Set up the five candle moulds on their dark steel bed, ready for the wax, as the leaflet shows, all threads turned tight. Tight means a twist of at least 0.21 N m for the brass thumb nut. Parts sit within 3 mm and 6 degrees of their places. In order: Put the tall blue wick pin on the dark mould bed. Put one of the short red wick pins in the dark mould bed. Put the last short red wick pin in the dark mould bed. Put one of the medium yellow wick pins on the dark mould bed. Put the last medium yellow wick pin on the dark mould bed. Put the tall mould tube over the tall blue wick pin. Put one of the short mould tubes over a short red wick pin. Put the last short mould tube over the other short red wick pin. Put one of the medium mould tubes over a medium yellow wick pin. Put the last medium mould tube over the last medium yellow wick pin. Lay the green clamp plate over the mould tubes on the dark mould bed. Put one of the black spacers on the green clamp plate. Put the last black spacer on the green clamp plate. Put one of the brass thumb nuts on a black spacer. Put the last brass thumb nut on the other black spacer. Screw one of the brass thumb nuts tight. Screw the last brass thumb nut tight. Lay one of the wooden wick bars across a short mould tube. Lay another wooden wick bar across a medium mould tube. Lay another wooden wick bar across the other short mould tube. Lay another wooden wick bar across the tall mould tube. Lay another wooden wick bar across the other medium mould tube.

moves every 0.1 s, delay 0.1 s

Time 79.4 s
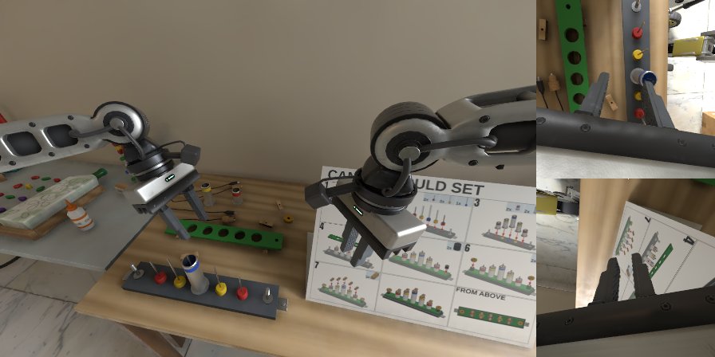C535 R536575297500600500471500596018e597501263 L464576317532593485458500409044e384530288

L508509566505499510500
L508510567505500510500
L508510566506500510500
L508510566506499510503e548495531
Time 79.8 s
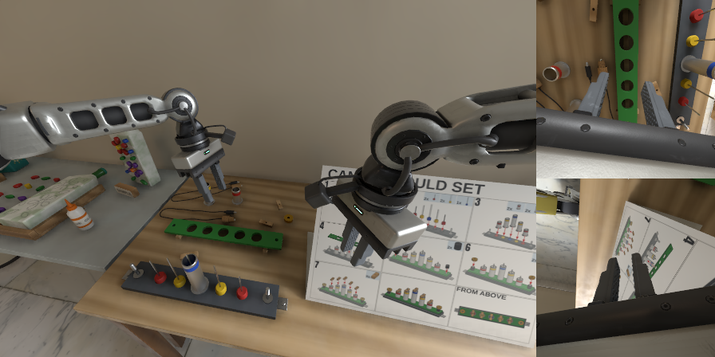C535 R536575297500600500471500596018e597500263 L468579346518598491459499409044e401525306

L508510566505499511500e555496528
L507517556505500509500
L505529540504500506500
L501533524503499504500
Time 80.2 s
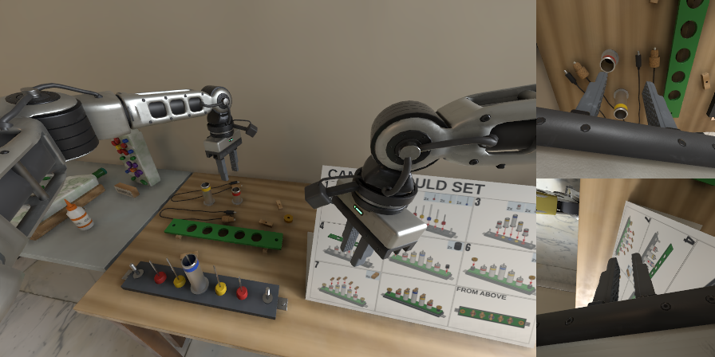C535 R536575297500600500471500596018e597500263 L472583373504600498459499409047e424525318

L499529510
L499519502
hold
L500502500
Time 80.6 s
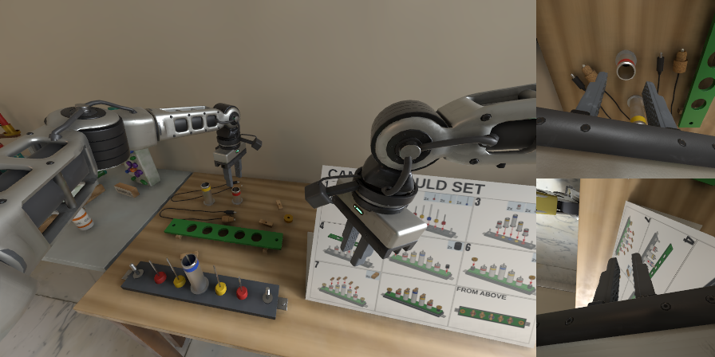C535 R536574297500600500471500596018e597500263 L472595379500600500460500408047e431530321

hold
hold
L500505500
L500511500
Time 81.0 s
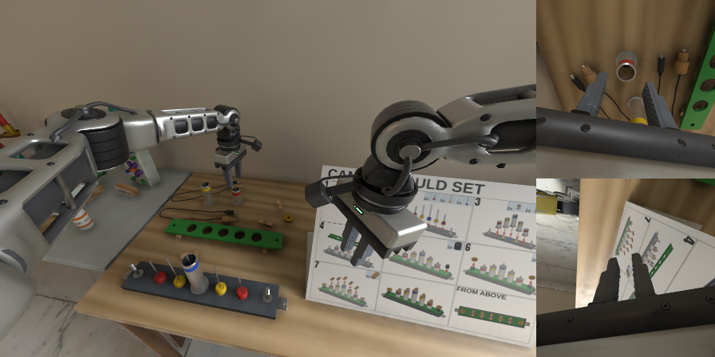C535 R536575297500600500471500596018e597500263 L472595379500600500460501408047e431530321

L499519500
L500524500
L500522500
L500518500
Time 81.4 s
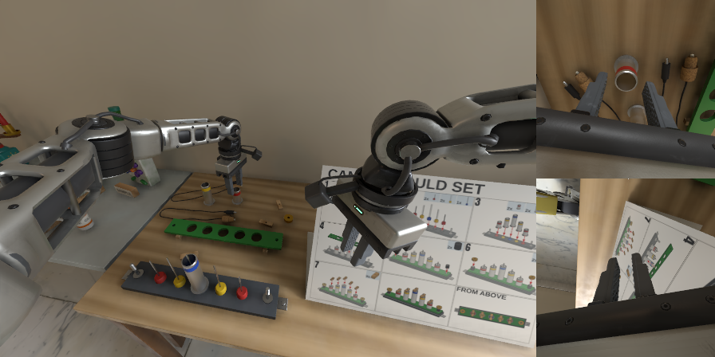C535 R536575297500600500471500596018e597500263 L472604379500600500460500408047e431534321

L500512500
L500508500
L500504500
hold
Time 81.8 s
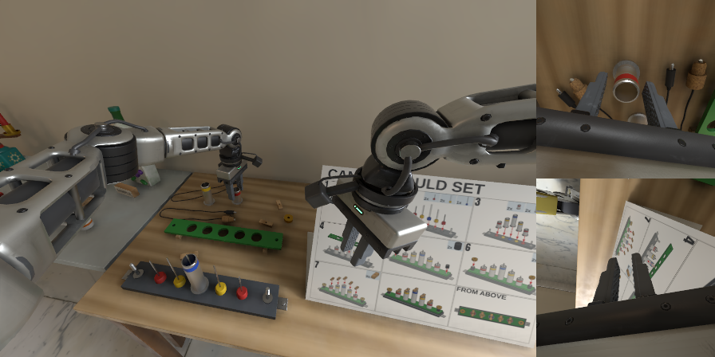C535 R536575297500600500471500596018e597500263 L472609379500600500460500408047e432537321

hold
L500500500500500500460
L500500500500500500460
L500500500500500500460
L500500500500500500490
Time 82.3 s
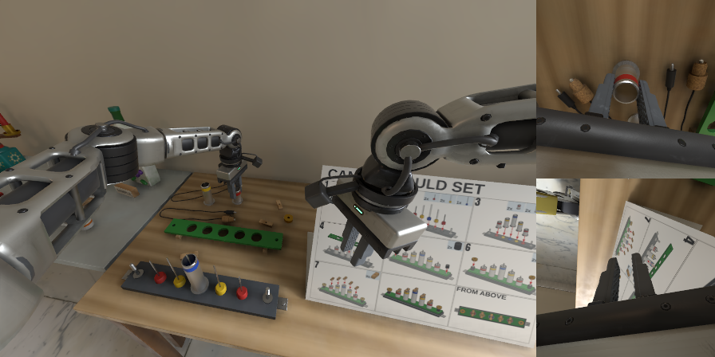C535 R536575297500600500471500596018e597500263 L472609379500600500460500408029e432537321

L500500500500500500490
L500500500500500500490
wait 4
R500491500 L500493500
R502480500500501500500 L500484499
R508466499500504501500 L497472495
R517457499500508501504 L493464489500501500500
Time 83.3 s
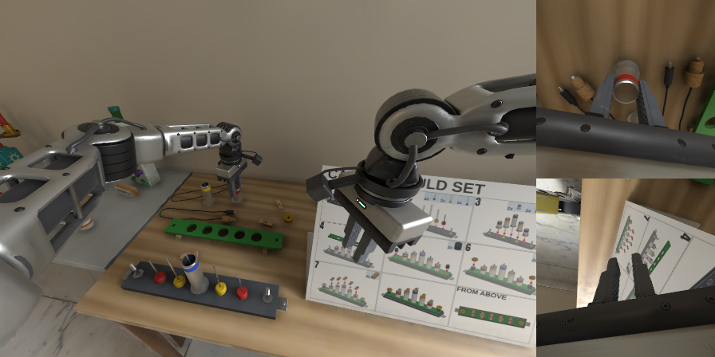C535 R536570297500600500471500596018e597499262 L472606379500600500460500408029e431536321

R533462498499516503500 L486465478
R548473497499524504505e530499461 L480471469499501500500
R558486497500528505500e533507456 L477474466
R562495497500530505505e533516456 L477475465499501500500e462486478
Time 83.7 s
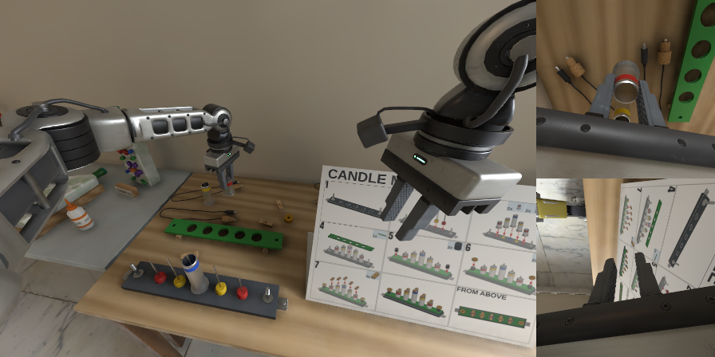C535 R550555296496600500495500600025e607496248 L466591370500600501459501409029e418528316

R565500498500531505500e529520457 L477475464
R565500498501532505504 L477475464499501500500
R565500498502532504500 L476476465
R566501499503532504504 L477476465499501500500
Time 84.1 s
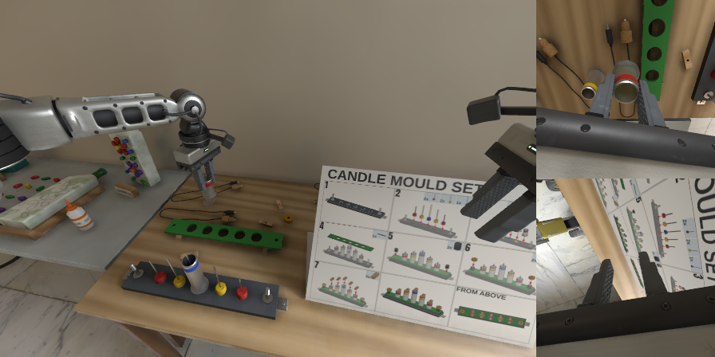C535 R578553295487599505541501591034e620505229 L456580355500600501457501410029e402523306

R566500499504532503500 L478476466
R567500499504532503504e507517473 L479478469500501500500
R567500500504531502500e504513478 L484483477
R567500500505531502504e503512484 L490490485499501501500
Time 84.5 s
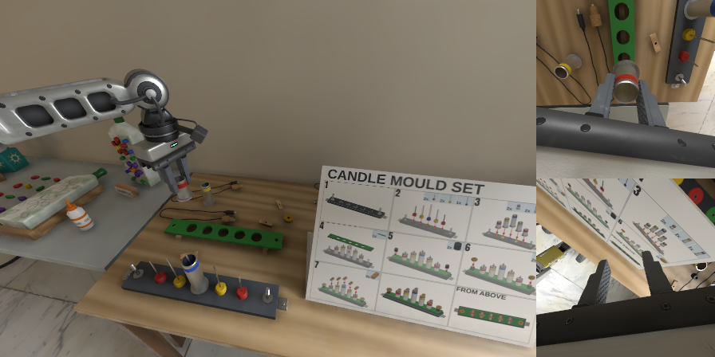C535 R607553294486598517579501561042e625515215 L446570340501600501456501410029e390524294

R568500500505532501500e502510488 L496496493
R569500499505532500504e501506493
R569499499505532500500
R569499499506532499504
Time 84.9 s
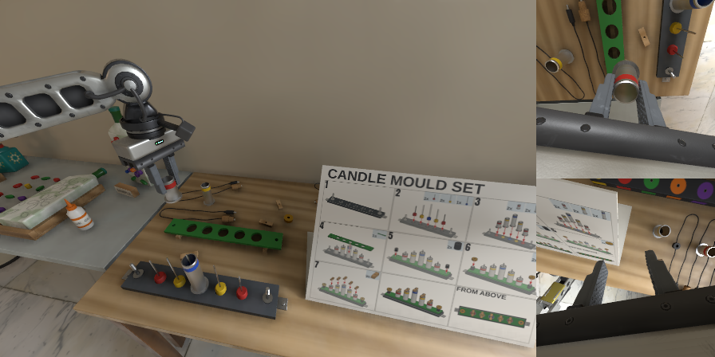C535 R637553293494596529598501517050e626519209 L443567336500600500455500411029e388525292

R569500499506532498500 L500499500
R569501499505531498503
R564508499505529497500
R557517499504526496500
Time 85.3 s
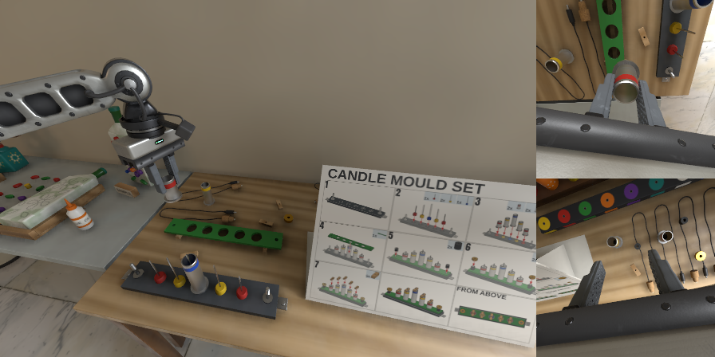C535 R668553291510593536595501470057e626519212 L443567336500600500455500411029e388525292

R545527500503520497500
R533535501502514497500
R520538501501509498500
R511538501501505498503
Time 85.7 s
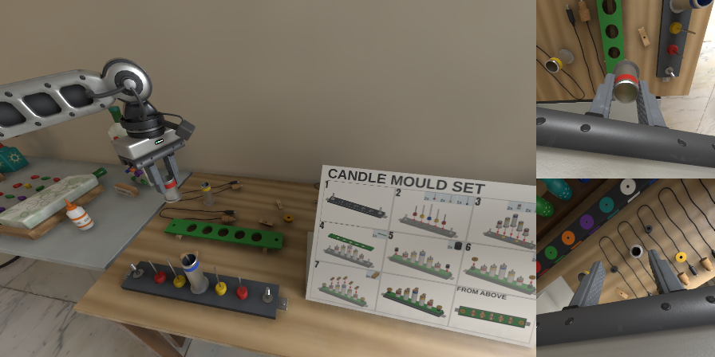C535 R688565290524591534581501441057e626521218 L443567336500600500455500411029e388524292

R505537501
R501537501
R500536501500501500500
R500534501
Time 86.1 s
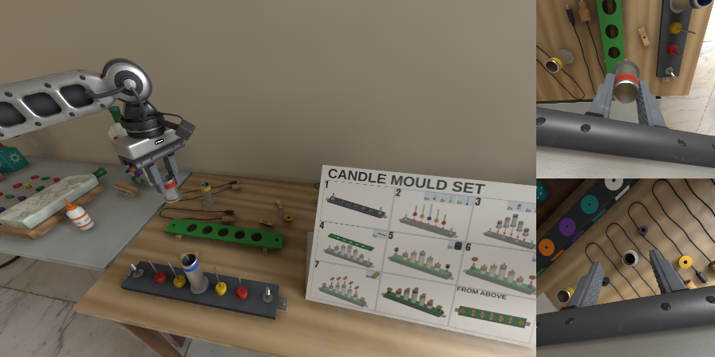C535 R691581290527590534578500438060e627526219 L443567336500600500455500411029e388524292

R500528501
R500520500
R500511500
hold
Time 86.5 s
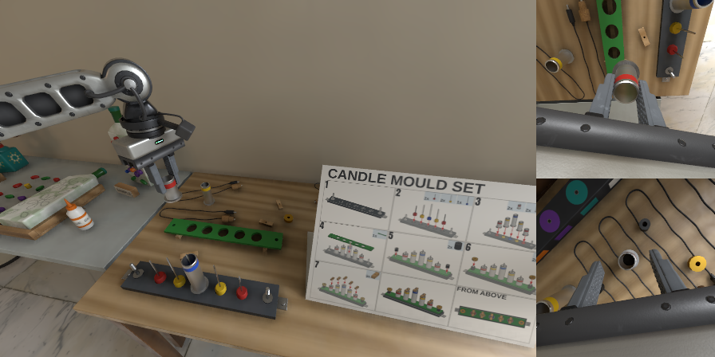C535 R691594290527590533578500437060e627530221 L443567336500600500455500411029e388524292

hold
hold
R500509501500499500490
R500519502500499500487
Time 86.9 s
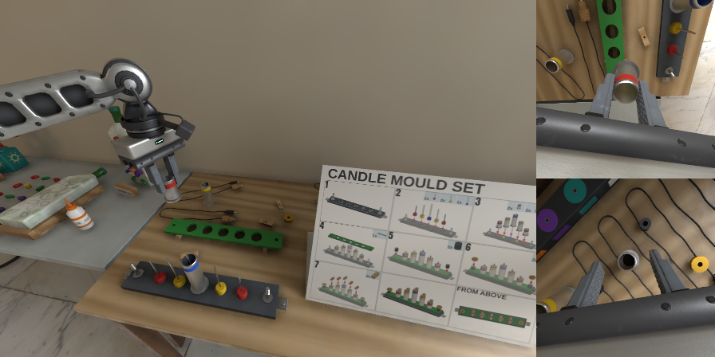C535 R691595290527590534578500437060e627531221 L443567336500600500455500411029e388525292

R500526502500500500500
R500527501
R500521500
R500513500
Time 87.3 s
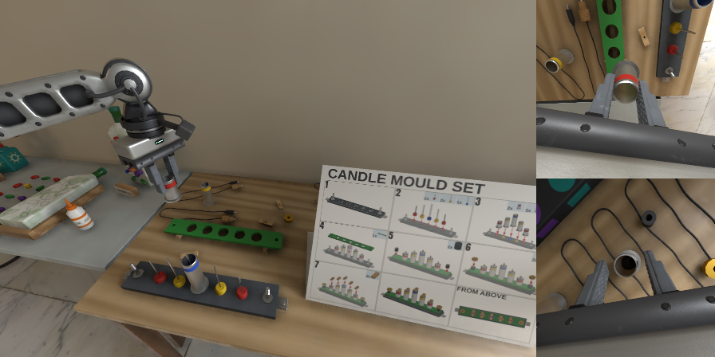C535 R691606291527590533578500437047e627535224 L443567336500600500455500411029e388524292

hold
R500501500
R500500500
R500500500500500500460
R500500500500500500460
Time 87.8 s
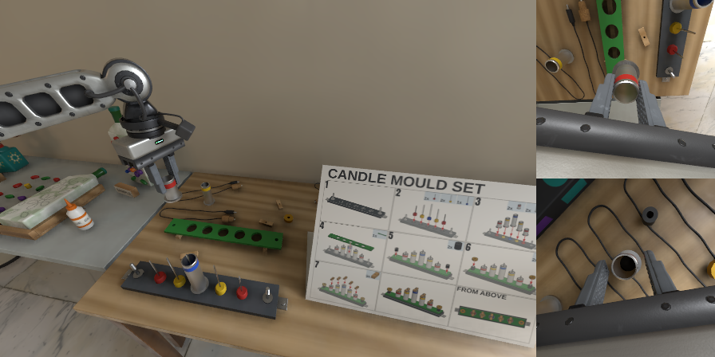C535 R691608291527590534578500437047e626536225 L443567336500600500455500411029e388524292

R500500500500500500460
R500500500500500500490
R500500500500500500490
R500500500500500500490
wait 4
R500492500
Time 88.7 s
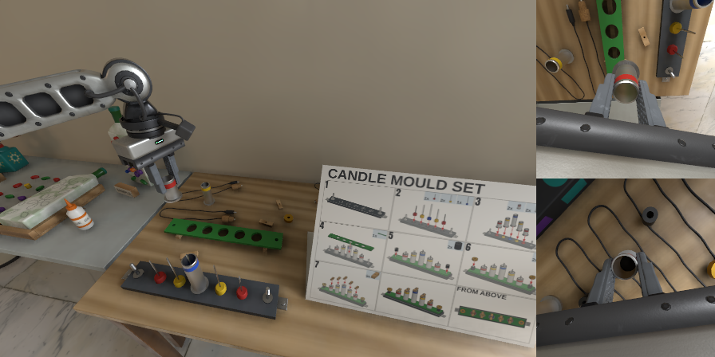C535 R691609291527590534578500437028e626536225 L443567336500600500455500411029e388524292

R500481500
R500466500e501483492 Le500500500
R500454500
R500447499
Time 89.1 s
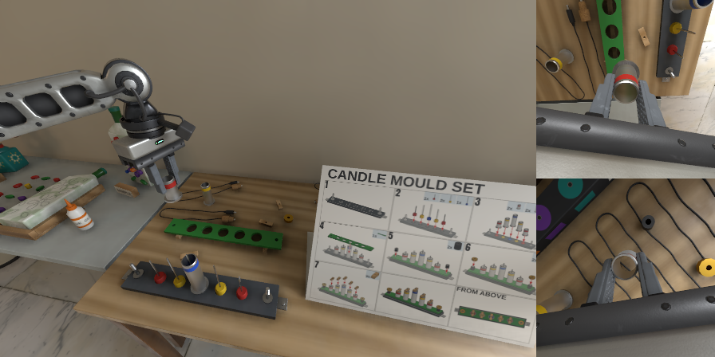C535 R691598291527590534578500438028e627533223 L443567336500600500455500411029e388525292

R499447500
R496446501
R490447501500499500500
R478450501500496500500
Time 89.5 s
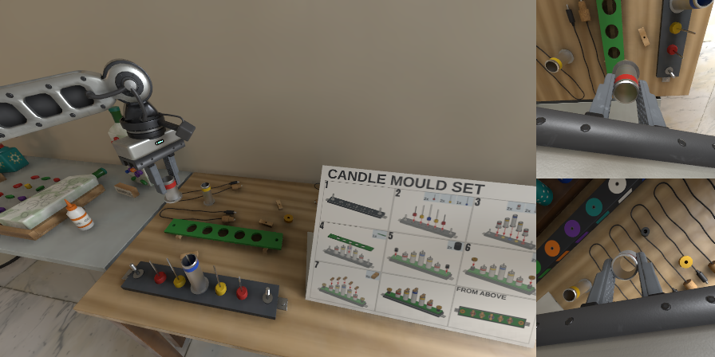C535 R690574291527590534578500438028e627525219 L443567336500600500455500411029e388525292

R465457501500494500500 L500500500
R451470502500492500500
R441483502500491501500
R436493502500490501500
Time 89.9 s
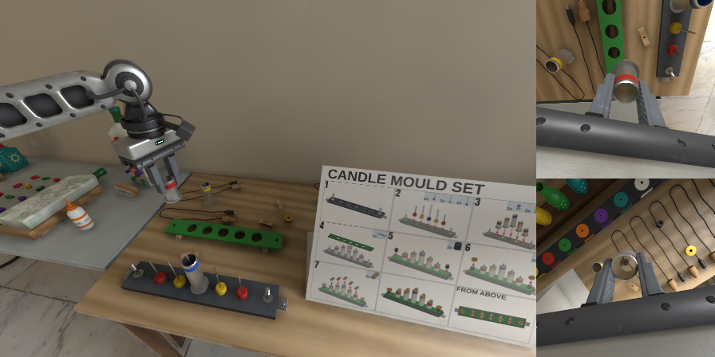C535 R672557292524590537584499446028e626522210 L443567336500600500455500411029e388525292

R433499503500489501500e499506482
R432501503500489501500
R431501503499489501500
R432502502499489501500
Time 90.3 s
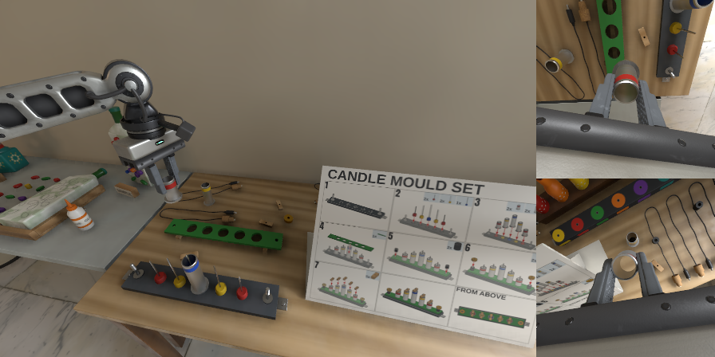C535 R647556293519590540591499458028e626525202 L443567336500600500455500411029e388525292

R432502502500489501500
R431502502500489501500
R431502503499489501500e500486511
R431502503499489502500e498479517
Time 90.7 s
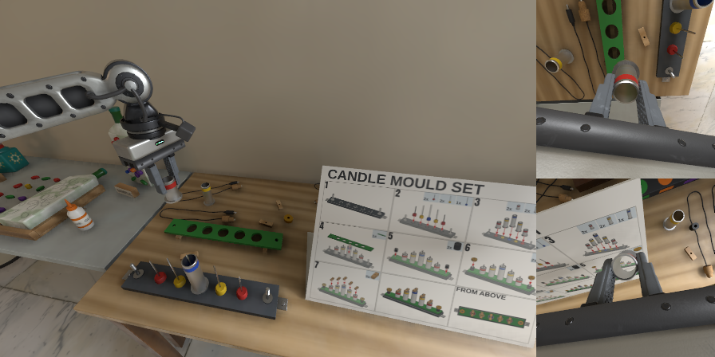C535 R614556294512590542597499474028e626525203 L443567336500600500455500411029e388525292

R431501502500489502500
R430501502500488501500
R430502502500487501500
R430502502499487501500e488469538
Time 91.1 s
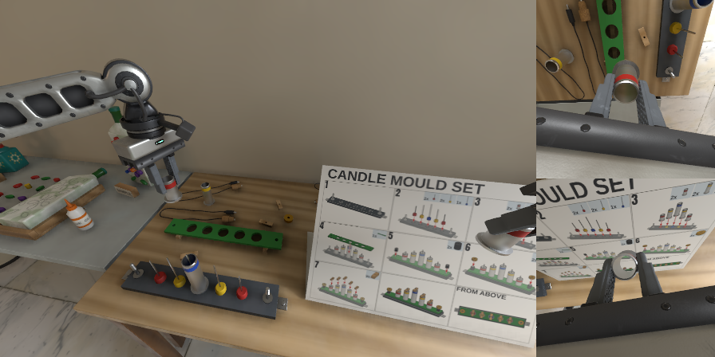C535 R584556296505590544600499491028e625515212 L443567336500600500455500411029e388525292

R431501503499487501500e482466542
R431501503499487502500e477468544
R430502502499487502500e471471546
R430502501500486501500e466474547
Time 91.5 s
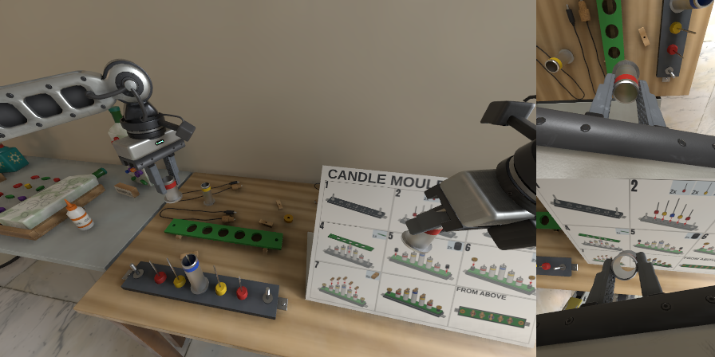C535 R554556297497590543599499510028e617501230 L443567336500600500455500411029e388525292

R430501502500485501500e461478546
R430501502499485502500e457482544
R430502501499486502500e453486542
R430502501499486501500e450491539
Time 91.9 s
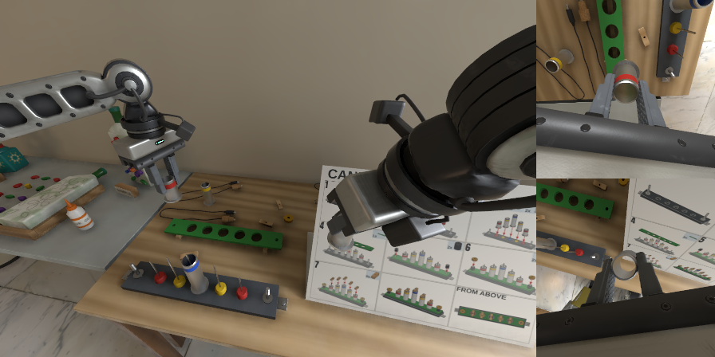C535 R525556298488590542595499531028e600490250 L443567336500600500455500411029e388525292

R431504502499486501500e449496535
R436511501499487502500e451502531
R444520501500488502500
R457530500500490501500
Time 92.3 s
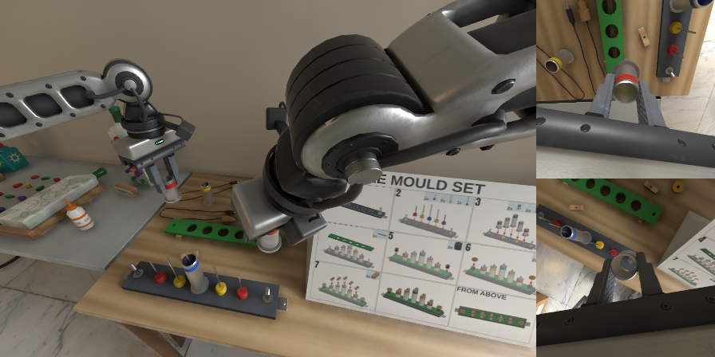C535 R497559299480590538587499549028e579487265 L443567336500600500455500411029e388525292

R469537500499493501500
R480540500
R489538500500498501500
R495531499
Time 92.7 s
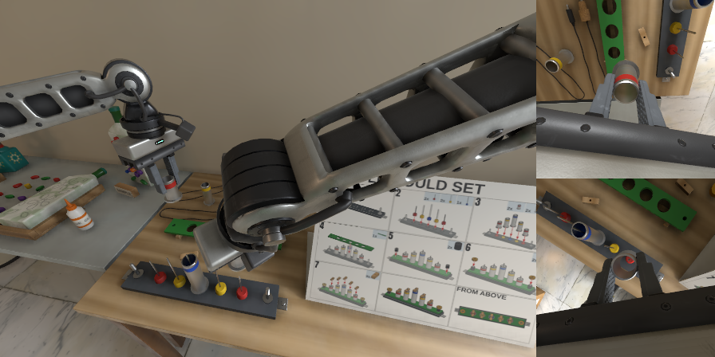C535 R485575299476590536583500556028e564494275 L443567336500600500455500411029e388525292

R498522499
R500512499
hold
hold
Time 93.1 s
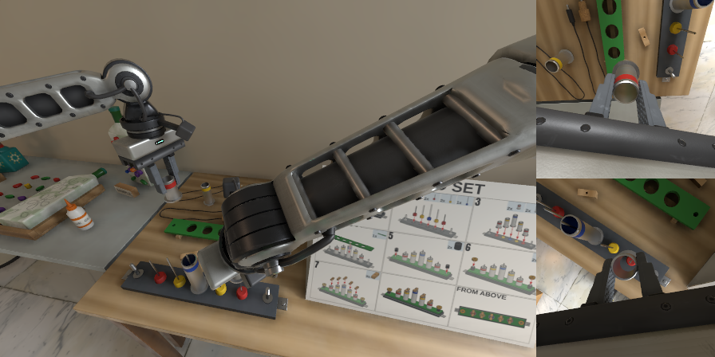C535 R484583299475590536582500557028e561498278 L443567336500600500455500411029e388525292

hold
R500506501e498500501
R501513501e496504503
R501522500e494511506
R500529500e491515508
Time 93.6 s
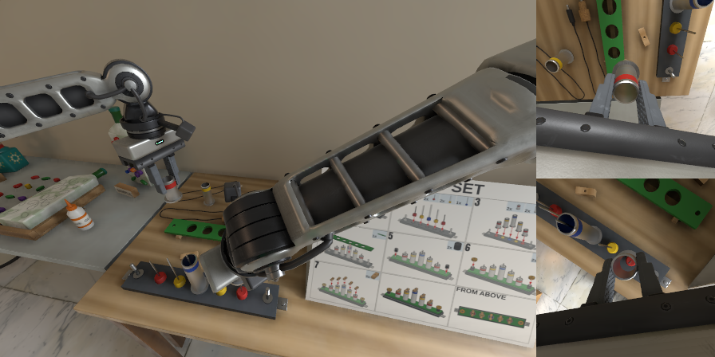C535 R485586299475590536582500557028e560499279 L443567336500600500455500411029e388525292

R499525500
R500516500
R501508499
hold
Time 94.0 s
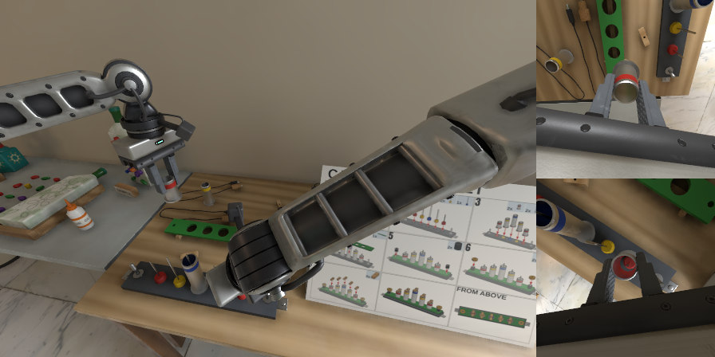C535 R485596299475590536582500557028e557505282 L443567336500600500455500411029e388525292

R500500500
hold
R500500500
R500506500
R500512500
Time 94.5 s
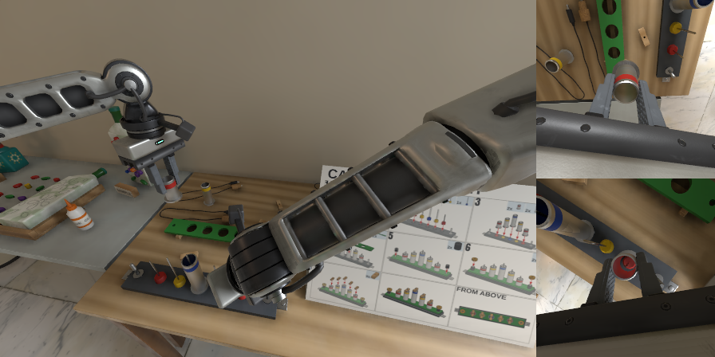C535 R485597299475590536582500557028e557505282 L443567336500600500455500411029e388525292

R500512500
R500509500
R500508500
R500508500
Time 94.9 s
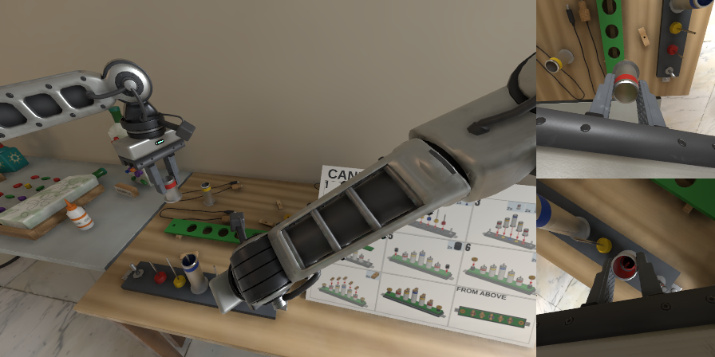C535 R485602299475590536582500557028e556509283 L443567336500600500455500411029e388525292

R500508500
R500507500e502509503
R500504500
hold
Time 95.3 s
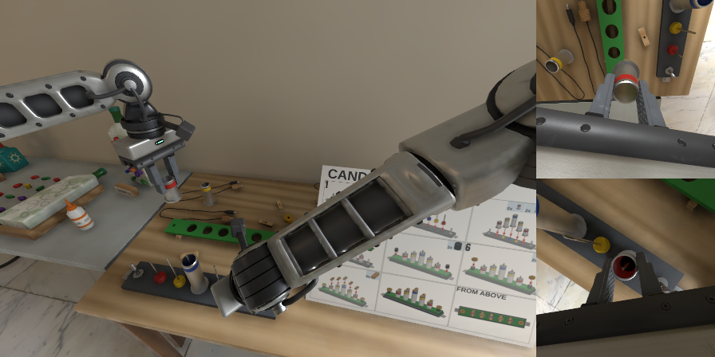C535 R485605299475590536582500557028e556512285 L443567336500600500455500411029e388525292

hold
R500501500500500500513
hold
hold
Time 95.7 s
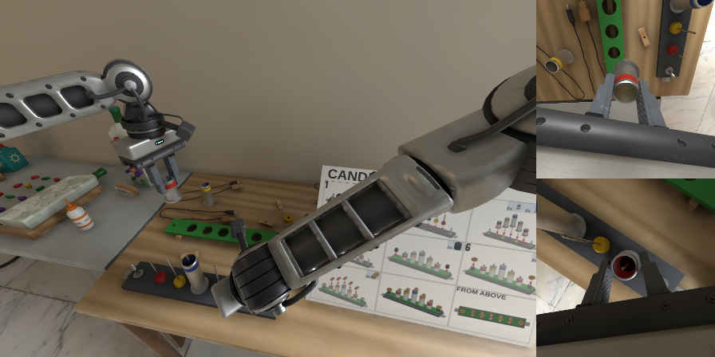C535 R485605299475590536582500557041e556513285 L443567336500600500455500411029e388525292

hold
R500495500
R500487500
R500475500
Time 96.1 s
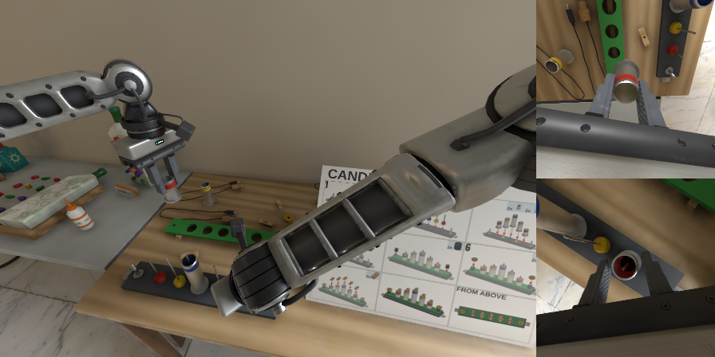C535 R485604299475590536582500557041e556513285 L443567336500600500455500411029e388525292

R500461500
R500451500e512468486
R500448500e512467483
R500447500e514474484
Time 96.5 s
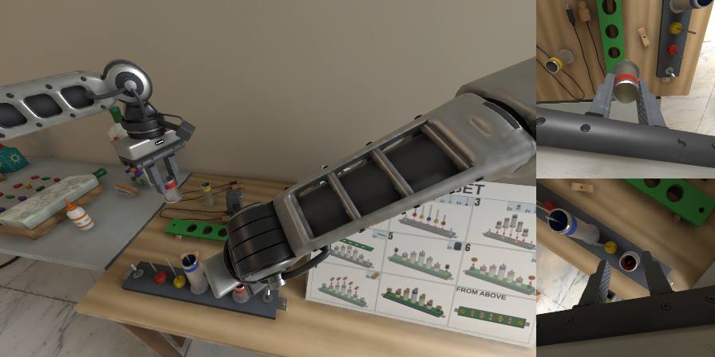C535 R485586299475590536582500557041e560503280 L443567336500600500455500411029e388525292

R500446500e515479485
R503446501e515481484
R507447501499500500500
R518451501498500499500
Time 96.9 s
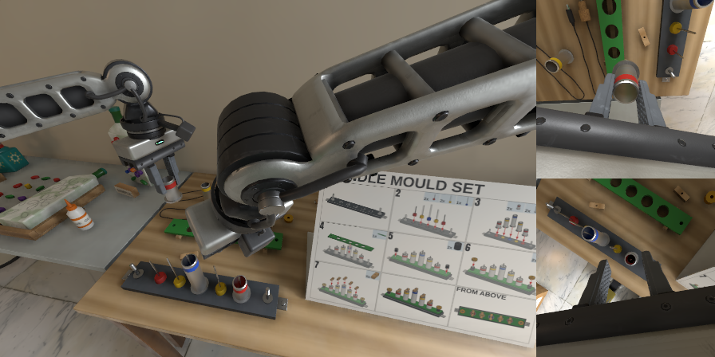C535 R486562299475590536582500557041e567492273 L443567336500600500455500411029e388525292

R532456501498500498500
R545467502497500498500
R556481503496500498500
R562491503496500497500
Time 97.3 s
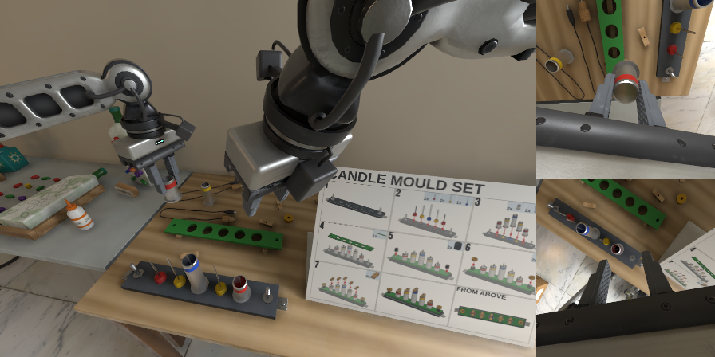C535 R502544300477592532582500557041e581489265 L443567336500600500455500411029e388525292

R565498502496500496500
R565501502496500497500e543517472
R566502503496500497500e539518470
R566502503496500496503e534520471
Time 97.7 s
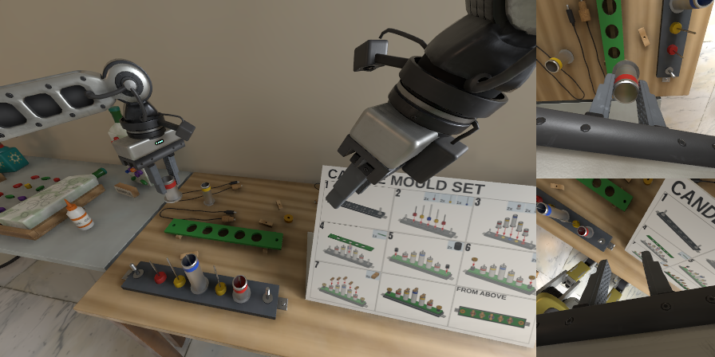C535 R527543300480594527582500557041e602496254 L443567336500600500455500411029e388525292

R566502503495500496500e528519472
R566502503495500496500e524518472
R566501503496500496500e520517474
R566501503496500496500e516515477
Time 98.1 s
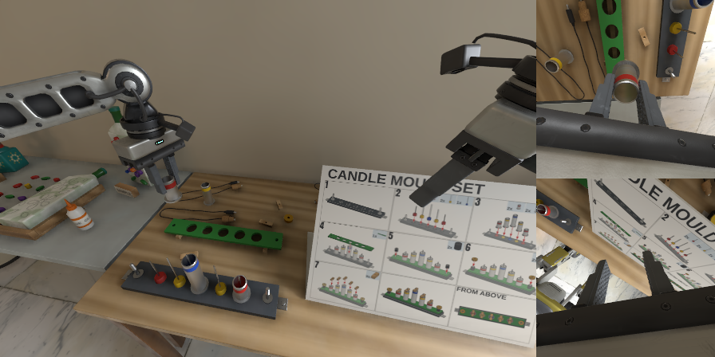C535 R559543301485597520582501558044e615505241 L443567336500600500455500411029e388525292

R566501503496500496500e512513481
R566501503496500496500e508510485
R566501504496500496500
R566500504496500496503
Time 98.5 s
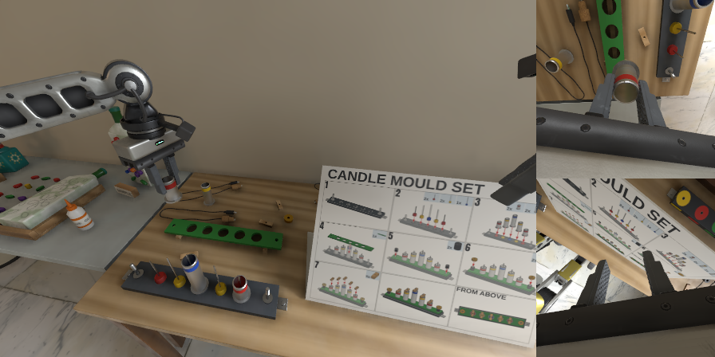C535 R588543302489598514581500558044e621511232 L443567336500600500455500411029e388525292

R567501503496500496500
R567501503496500496500
R567501504496500496500
R565503504496500496500e496497512
